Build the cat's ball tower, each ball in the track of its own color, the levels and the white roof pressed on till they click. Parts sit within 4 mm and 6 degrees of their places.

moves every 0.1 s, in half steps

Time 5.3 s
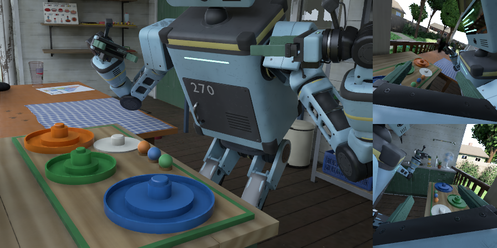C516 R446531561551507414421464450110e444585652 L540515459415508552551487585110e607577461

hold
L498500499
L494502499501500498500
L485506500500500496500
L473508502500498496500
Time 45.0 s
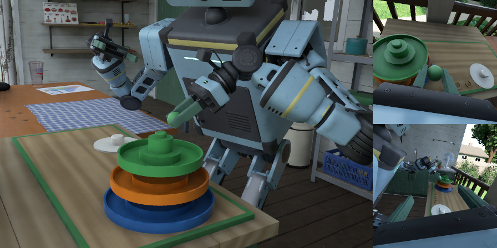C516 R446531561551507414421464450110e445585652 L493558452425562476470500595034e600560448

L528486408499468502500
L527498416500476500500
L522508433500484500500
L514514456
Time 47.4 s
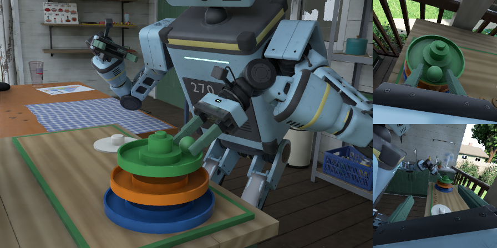C516 R446531561551507414421464450110e445585652 L500565431431561462451500587056e609560451

L498468510
L488452534500506500500
L474444561500512500500
L461458586500520500500
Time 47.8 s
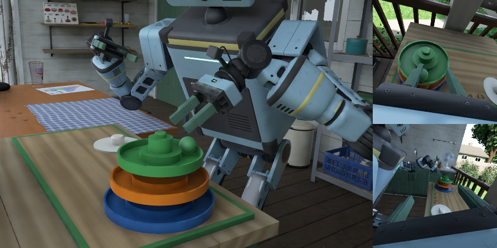C516 R446530561551507414421464450110e445585652 L496554440429561466457500590056e603558449

L450484596500530500500
L448502597499536502500
L450510592499538502500e453514498
L452516586499538502500e459514500
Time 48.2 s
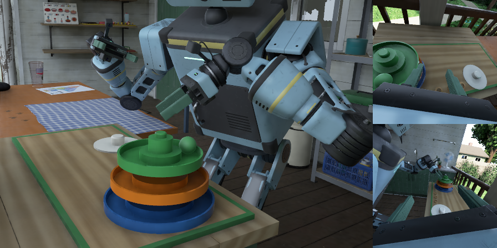C516 R446531561551507414421464450110e444585652 L485555461422560485482500598056e591561447

L455520581499538502500
L458524578502538501500
L458526578502538501500
L459526576499538502500
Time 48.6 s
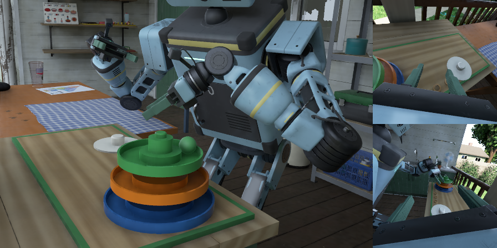C516 R446531561551507414421464450110e444585652 L476560478420560508510500600056e582566448

L459528576499538502500
L458532578499538502500
L457536580500538500500
L455542585502538501500
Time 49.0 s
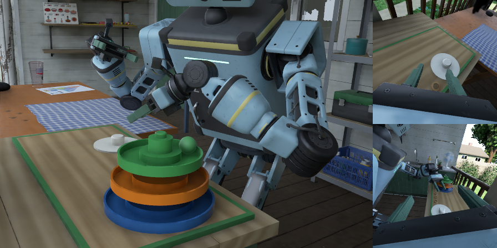C516 R446531561551507414421464450110e444585652 L466567495425559530538500593056e571571451

L452544586501534503500
L456544577499526502500
L463540562500516500500
L474532541500508500500
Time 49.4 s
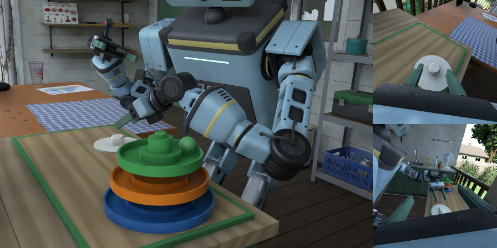C516 R446531561551507414421464450110e444585652 L458577511431559543553500585056e560576457

L484520522
L494508508
hold
hold
L496510500
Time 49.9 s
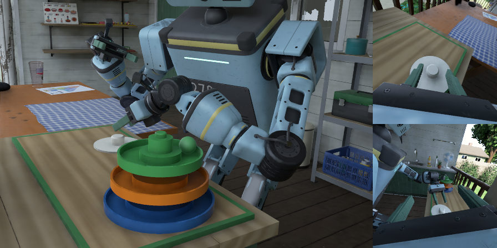C516 R446531561551507414421464450110e444585652 L456578512431558543553500585056e558578459

L490522504
L483534508501500498500
L482542512e493512512
L483540510
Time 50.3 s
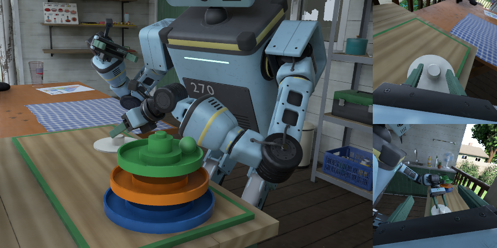C516 R446531561551507414421464450110e444585652 L453585514432559543553500585056e556580461

L486532507
L490522504
L494512504
L497506503
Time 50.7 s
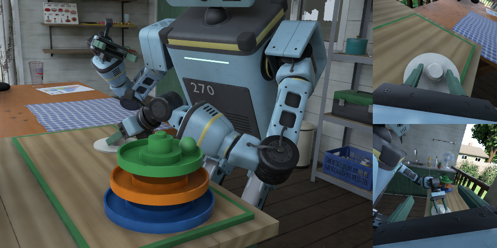C516 R446531561551507414421464450110e444585652 L451590515432559543553500585056e556582463

hold
hold
hold
L500498500500500500472
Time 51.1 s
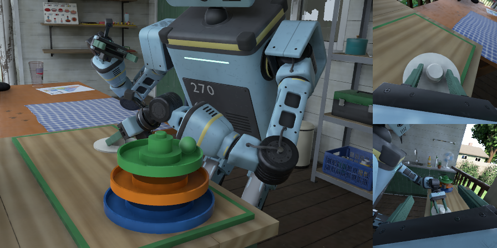C516 R446531561551507414421464450110e444585652 L451590515432559543553500585055e556582464

hold
L500500500
hold
L502492496
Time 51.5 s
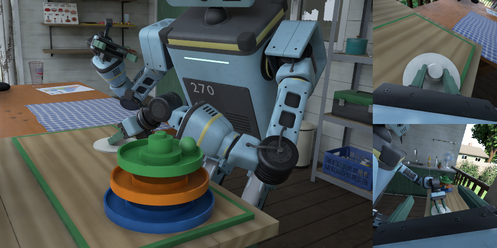C516 R446531561551507414421464450110e444585652 L451590515432559543553500585039e555582464

L503480493
L509462478500498500500
L519444456500496500500
L526434435500490500500
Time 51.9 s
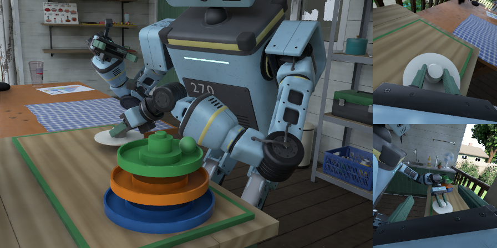C516 R446531561551507414421464450110e444585652 L454581508431559542551500586039e557578460

L530436424500482500500
L531440417500474500500
L530444413500468500500
L530448413500466500500
